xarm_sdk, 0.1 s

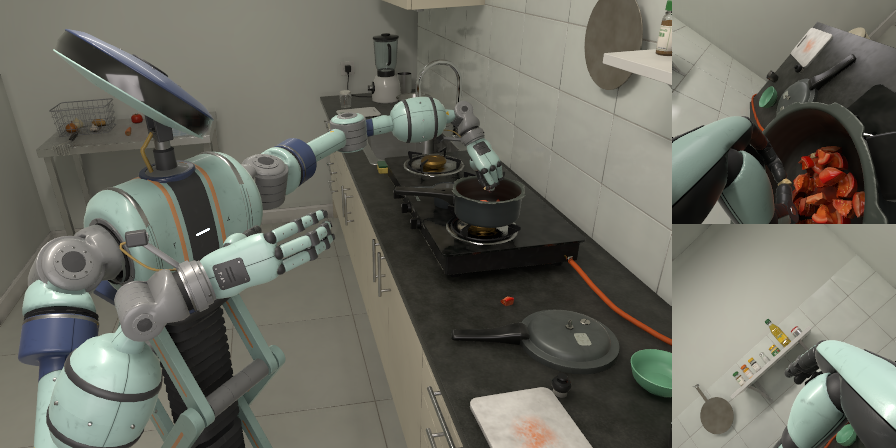R 405 -63 474, -19 98 -4, 93 19 32, 96, tips 15 -12 123, 21 106 124, 4 106 125, -13 107 122. L 348 781 207, 19 21 -96, -78 62 -2, 0, tips 18 -36 106, 19 -54 108, 6 -44 67, -10 -42 59. Camera 894 -551 815, -57 69 -45, 79 61 -5
right.set_servo_cartesian([405.2, -62.5, 474.4, 97.6, -71.1, -176.2])
right.set_gripper_position(850)
right.move_thumb(14.9, -12.0, 123.1)
right.move_index(21.1, 105.6, 124.2)
right.move_middle(3.9, 106.3, 125.3)
right.move_ring(-12.6, 106.7, 121.6)
left.set_servo_cartesian([348.3, 781.0, 206.9, -179.1, 16.5, -128.1])
left.set_gripper_position(0)
left.move_thumb(18.0, -36.1, 106.1)
left.move_index(18.8, -54.5, 107.6)
left.move_middle(6.3, -44.3, 66.5)
left.move_ring(-10.1, -42.0, 59.2)

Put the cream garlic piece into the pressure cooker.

right.set_servo_cartesian([405.3, -62.8, 474.4, 97.5, -71.1, -176.1])
left.set_servo_cartesian([348.1, 785.8, 180.5, -179.1, 16.5, -126.6])
left.set_gripper_position(2)
left.move_thumb(18.6, -39.0, 105.1)
left.move_index(19.1, -51.9, 106.4)
left.move_middle(6.3, -44.3, 65.5)
left.move_ring(-10.1, -42.2, 58.2)
